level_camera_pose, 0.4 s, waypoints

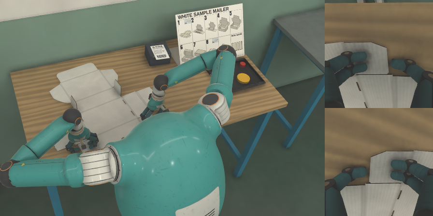R 75 1320 1094, -11 99 -8, -72 -14 -68, 40, tips 0 -29 129, 12 28 130, -12 28 130. L -221 1320 902, 12 99 7, -91 14 -38, 40, tips 0 29 129, 12 -28 130, -12 -28 130. Base. Camera 2123, 7 75 66, 100 -10 0
R519830523489599492428486432040t500500500i500500500m500500500 L445830475512599507409514462040t500500500i500500500m500500500 B500500500

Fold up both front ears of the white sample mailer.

R516829522489599492428486432041t500500501 L447829477512599507409514462040
